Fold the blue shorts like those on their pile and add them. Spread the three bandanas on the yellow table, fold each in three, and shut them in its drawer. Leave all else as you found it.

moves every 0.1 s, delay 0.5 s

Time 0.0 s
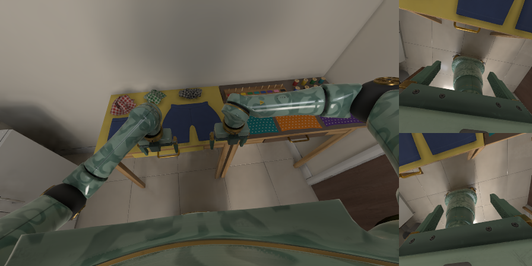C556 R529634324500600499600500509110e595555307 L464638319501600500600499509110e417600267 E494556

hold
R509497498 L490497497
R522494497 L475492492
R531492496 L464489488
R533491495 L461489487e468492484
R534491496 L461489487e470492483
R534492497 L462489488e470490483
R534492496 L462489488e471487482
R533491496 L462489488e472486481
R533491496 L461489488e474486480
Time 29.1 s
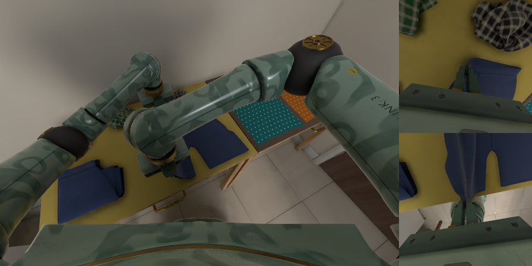C558 R482609286500600500590500543006e549539308 L465621349500600501590500543006e421580293 E500558

R533498515e536503495 L516498507
R533501515 L517499507
R532504515 L517501507
R531506514 L516502507
R530509514 L515504507
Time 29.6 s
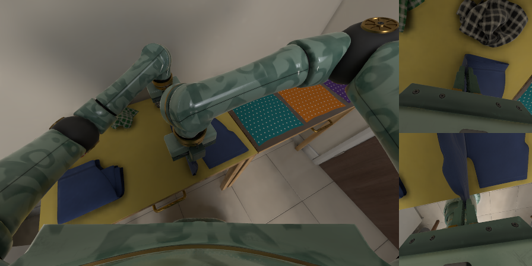C558 R498602294500600500590500543006e568534309 L473618353500600500590500543006e428576297 E500558

R529512514 L514505507
R528515512 L513506506
R526517511 L513508506
R523519510 L512509505
R521521510 L510510505
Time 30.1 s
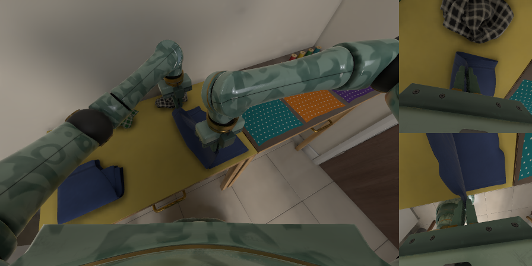C558 R515604302500600499590500543006e587536305 L482618357500600500590500543006e438573300 E500558

R519523508 L509511504
R516524507 L507512504
R513525505 L506512503
R510527504 L505513502
R507528503 L503514501
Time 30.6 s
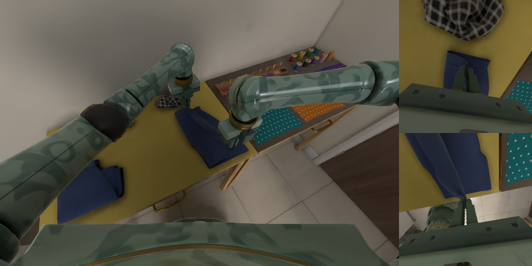C558 R530612309500600499590500543006e600542299 L489622360500600500590500543006e447570301 E500558

R504527502 L502513501500500500500
R501517500 L500508501
L500502500
hold
hold
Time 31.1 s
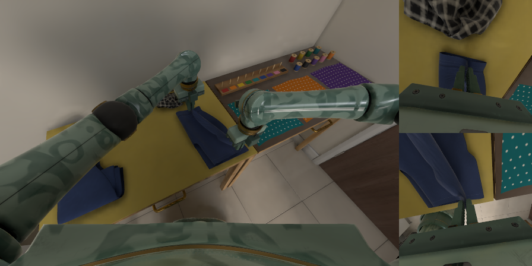C558 R538626312500600499590500543006e605551294 L493629362500600500590500543006e454568301 E500558

hold
R502499500501500498504 L501499501501500498503
R504499501502500497514 L503499502502500497513
R504499502502500496500 L504499502502500496500
R504499502502500496510 L505499501502500496510
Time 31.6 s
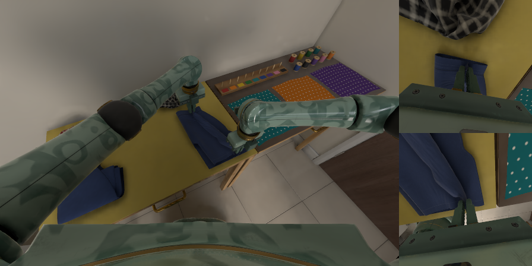C558 R539633313500600500590500543006e605555293 L494633363500600500590500543006e456568301 E500558

R503499502502500496500 L504499501502500496500
R504498502502500495513 L504499502502500495514
R506498502503500494500 L506498503503500494500
R507497503503500494513 L507497503503500494513
R508496504503500494500 L508496503503500494500
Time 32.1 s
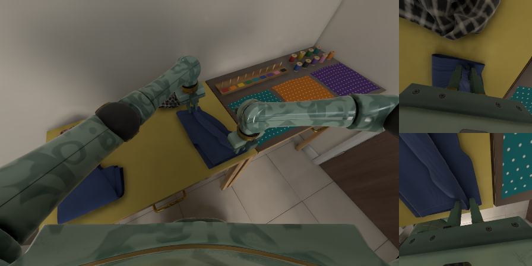C558 R540633314505600502590495543030e604555294 L495632364505600502590495543029e455569301 E500558

R508496504503500494514 L509496504503500494513
R508497503503500494500 L508497504503500494500
R508497503503500494500 L508497503503500494500
R508498504502500496500 L509498502502500496500
R508499504 L510499501
